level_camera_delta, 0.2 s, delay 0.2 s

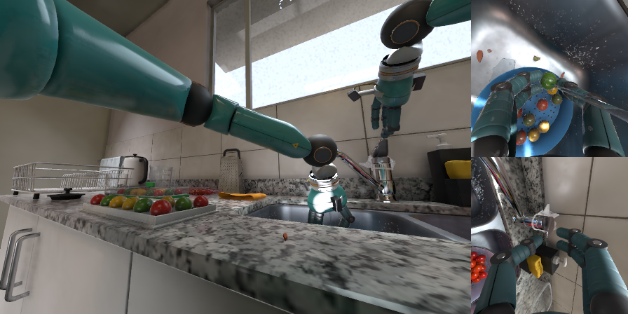R 401 -144 409, 40 57 72, 28 -82 49, 21, tips 0 -20 145, 12 19 147, -12 19 147. L 250 139 431, 28 88 37, 95 -30 -1, 20, tips 0 19 145, 12 -19 146, -12 -18 147. Base. Head 29 -9. Camera 229, 0 -15 99, 100 0 0

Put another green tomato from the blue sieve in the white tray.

R500500500500500500501t500500500i500500500m500500500 L495497499499500501485t500495498i500504499m500505499 B500500500
